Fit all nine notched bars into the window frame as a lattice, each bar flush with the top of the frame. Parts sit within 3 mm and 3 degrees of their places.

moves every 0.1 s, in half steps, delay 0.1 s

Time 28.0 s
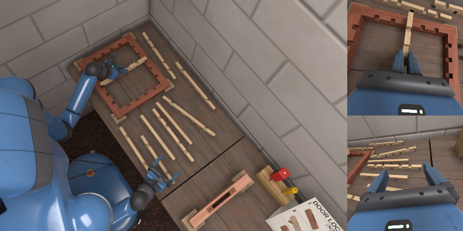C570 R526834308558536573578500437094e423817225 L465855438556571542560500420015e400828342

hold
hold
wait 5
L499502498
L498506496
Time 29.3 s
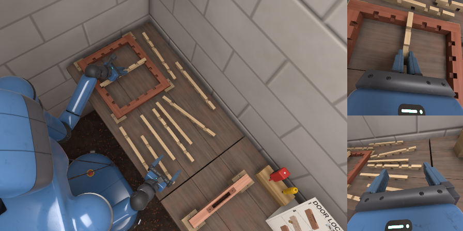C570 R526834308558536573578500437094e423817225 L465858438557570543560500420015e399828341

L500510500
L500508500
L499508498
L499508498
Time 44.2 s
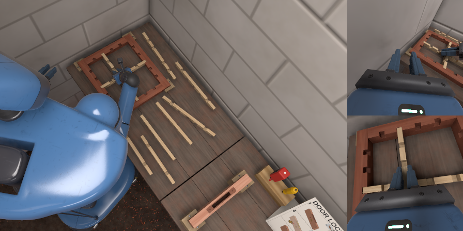C570 R452864440457570557580500561015e462828328 L378834425536536586592500461028e351817295

R500500500498500501513
hold
hold
hold
hold
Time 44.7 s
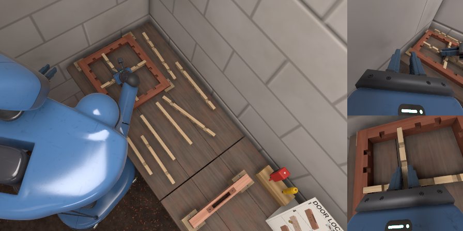C570 R452864440457571556580501561026e462828329 L378834425536536586592500461028e351817295

R500500500
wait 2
R500488500
R501470502
R507448505
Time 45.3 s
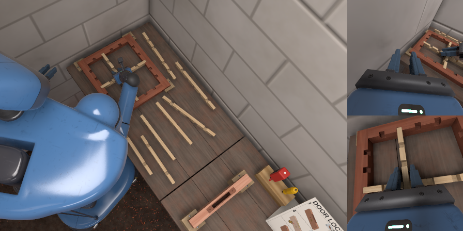C570 R452863440457571556580501560028e462828329 L378834425536536586592500461028e351817295

R520434514
R548452534502502499500
R575478553
R585494561500504500500
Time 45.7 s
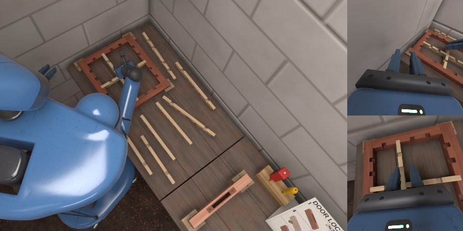C570 R457852444458570557580500560028e464828335 L378834425536536586592500461028e351817295

R588500562
R587500560499504498500
R587498560499504498500
R585500561500504500500
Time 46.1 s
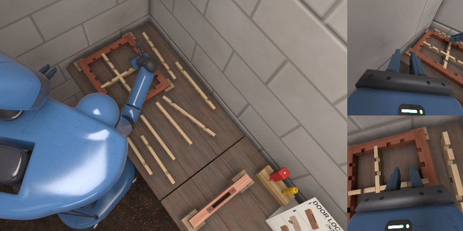C570 R476851457459571558581500558028e472823350 L378834425536536586592500461028e351817295

R585500561500506500500
R580498554
R570498548501504497500
R557500539
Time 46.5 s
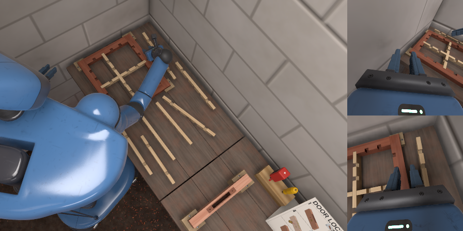C570 R495851470460571558583500556028e482815365 L378834425536536586592500461028e351817295

R542502531
R524506517500502500500
R510510506
R503508501
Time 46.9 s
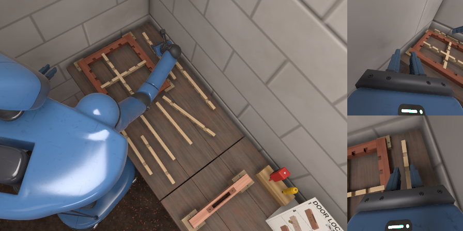C570 R505852477461571559584500555028e489808372 L378834425536536586592500461028e351817295

hold
hold
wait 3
R500500500
hold
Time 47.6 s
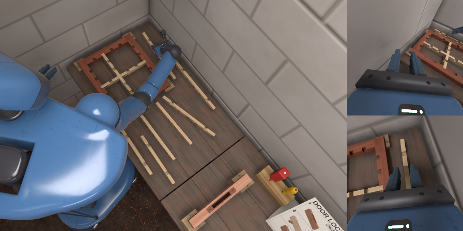C570 R505853477462571559584500554028e489808372 L378834425536536586592500461028e351817295

hold
R500512500
R500526500
R499534498
R499536498
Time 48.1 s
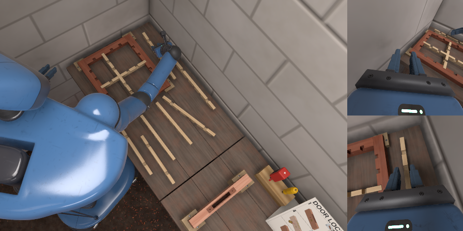C570 R505856477462571559584500554028e489808373 L378834425536536586592500461028e351817295

R499532498
R500524500
R500516500
R500510500
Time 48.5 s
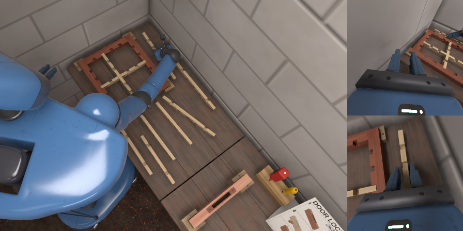C570 R505863477462571559584500554028e489807373 L378834425536536586592500461028e351817295

hold
hold
R500498500500500500472
hold
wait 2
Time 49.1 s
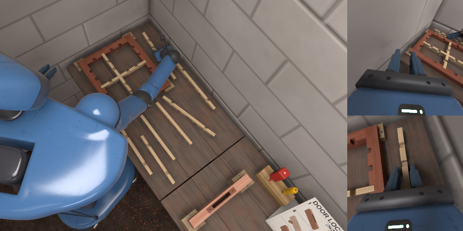C570 R505864477462571559584500554028e489807374 L378834425536536586592500461028e351817295

hold
hold
hold
hold
R500488500
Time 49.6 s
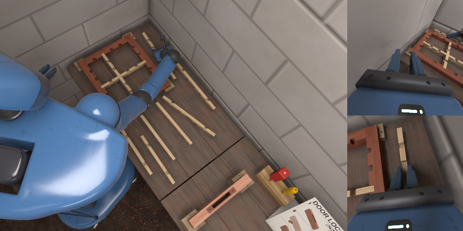C570 R505864477462571559584500554015e489807374 L378834425536536586592500461028e351817295

R500474500
R499452498
R492434493
R469438477500498500500
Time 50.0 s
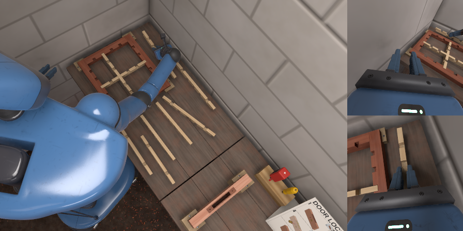C570 R505859477462571559584500554015e489808373 L378834425536536586592500461028e351817295

R444454463500496500500
R425476452500496500500
R418492447500496500500
R416500443501494502500
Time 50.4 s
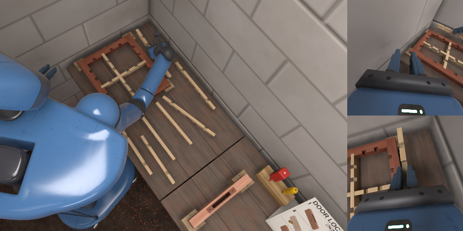C570 R494848470461571559583499556015e482816364 L378834425536536586592500461028e351817295

R416500443501494502500
R417500445500494500500
R421502447
R430506452498496501500
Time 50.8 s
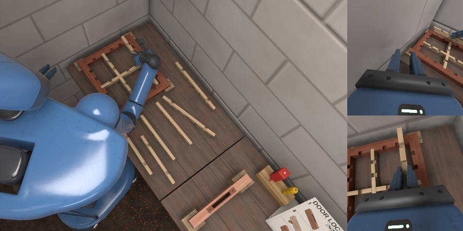C570 R476848458459571558581499559015e472823351 L378834425536536586592500461028e351817295

R440512460499496503500
R464526476
R486536489500498500500
R496530495
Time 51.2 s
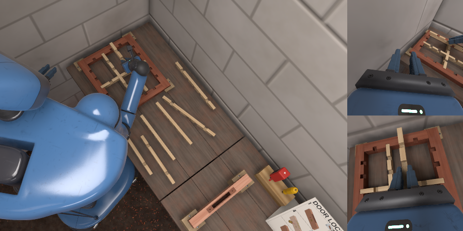C570 R463851449458571557580500560015e466826341 L378834425536536586592500461028e351817295

R500518500
R500508500
hold
hold
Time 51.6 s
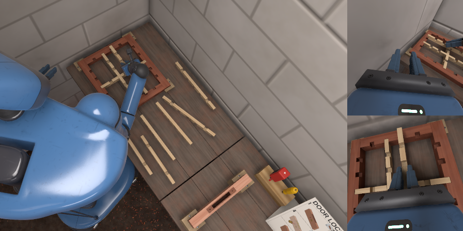C570 R463856449457571556579500561015e466827340 L378834425536536586592500461028e351817295

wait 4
R500502500
R500504500
R502508499
R502510499
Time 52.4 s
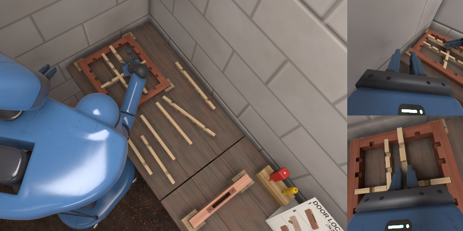C570 R463857449457571556579500561015e466827340 L378834425536536586592500461028e351817295

R499510498
R499508498
R500508500
R500510500
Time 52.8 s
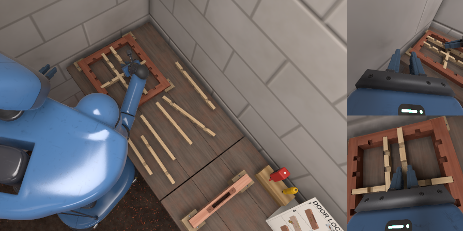C570 R463859449457571556579500561015e466827339 L378834425536536586592500461028e351817295

R500510500
R499510498
R499510498
R500510500
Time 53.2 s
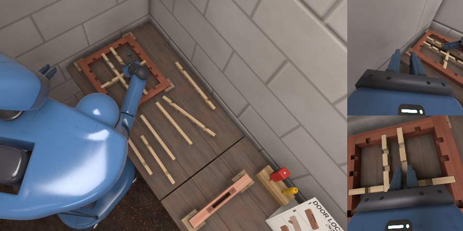C570 R463861449458571556579500561015e466827339 L378834425536536586592500461028e351817295

R500510500
R500510500
R500508500
hold
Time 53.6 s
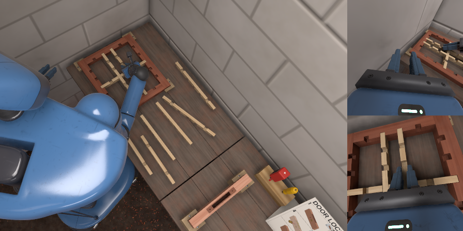C570 R463863449457570557579500561015e466827339 L378834425536536586592500461028e351817295

hold
R502502499499500498513
hold
hold
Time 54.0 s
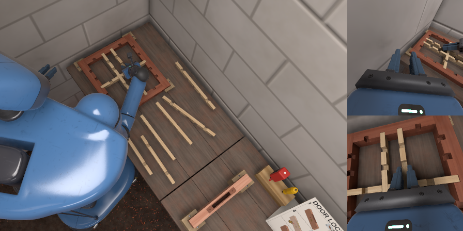C570 R463864449457570557580499561017e466827338 L378834425536536586592500461028e351817295

R500500500497500499500
hold
hold
R498486501 L506502499498504501500
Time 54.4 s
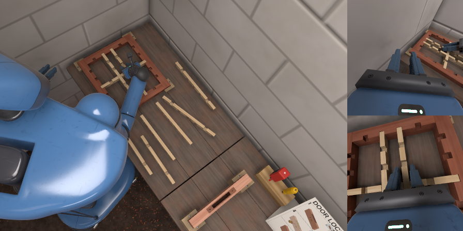C570 R463864448457571556580500561028e466827339 L378834425536536586592500461028e351817295

R500470500 L514504497498510501500
R499444498 L525508497495518503500
R501424493503504501500 L535512494493526504500
R500426473507512505500 L543514492491534504500
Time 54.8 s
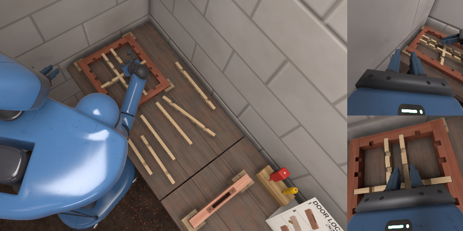C570 R463855448458571557580500560028e466827339 L382835425544539581588500452028e352818297

R500442451513522509500 L545514491492536506500
R501458437519528511500 L547514491492536506500
R502470432519530511500 L546514489492536506500
R504474431520530510500 L544514490493536508500
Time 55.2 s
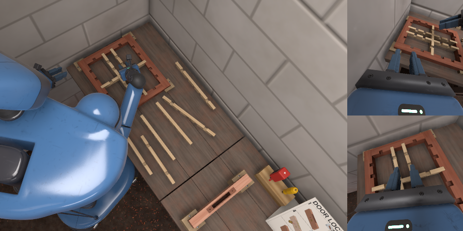C570 R463843437464561570589499546028e462829325 L392839423562546564572500430028e353822305

R503476434522530509500 L544516490494536510500
R503476434521530507500 L544516490494536510500
R505476433521528506500 L544516490494536510500
R504478440518526505500 L542516491494536510500
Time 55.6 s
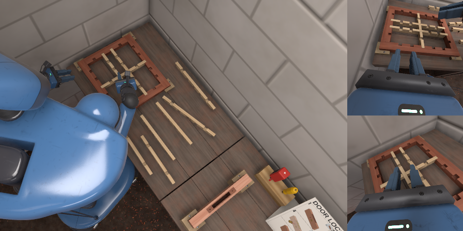C570 R464838422479547586597500524028e454826300 L402842421573554543550500414028e352826316

R504480449515522504500 L542516491494536510500
R503486465512514501500 L542514491495536509500
R503492479507508501500 L540514491498536510500
R502498490504504500500 L539516490498536510500
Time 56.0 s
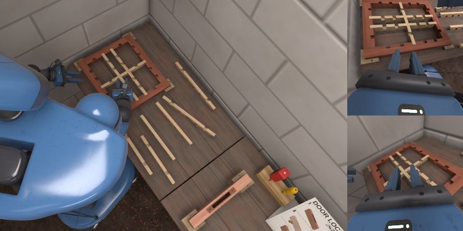C570 R465834412490538592599500511028e450819282 L411845418577560520525500403028e352828328

L539516490498536510500
L539514490499536512500
L538514490499534512500
L534512492500530509500
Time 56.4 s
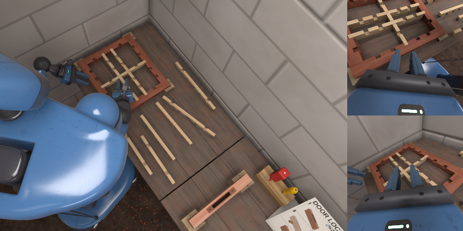C570 R465834412491536593600500509028e450817280 L420849416574567498498500400028e355829341

L528512493502526508500
L516514497501518506500
L508516498
L502510499500502500500
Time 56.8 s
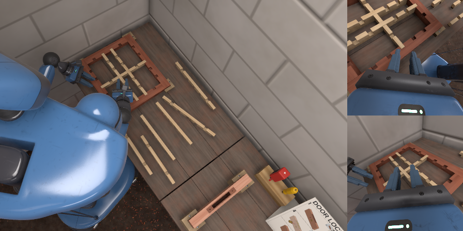C570 R465834412491537593600500509028e450818280 L425852415569571486481500402028e358828349

hold
hold
R500498500
B500500499
B498499494
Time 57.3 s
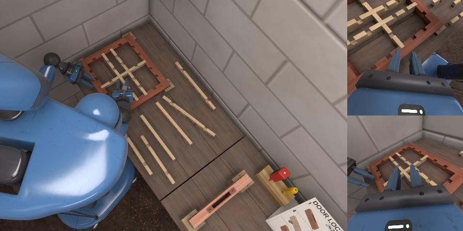C570 R465834412491537593600500509028e450818280 L425853415569571486481500402028e358828349

B493497484
B489496472
B485494460
B481493451
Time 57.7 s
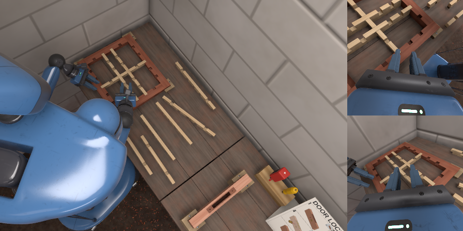C570 R472834405497537593600499503028e449818275 L432853410569571482474500403028e360828349

B477492442
B474492435
B472491429
B471491426
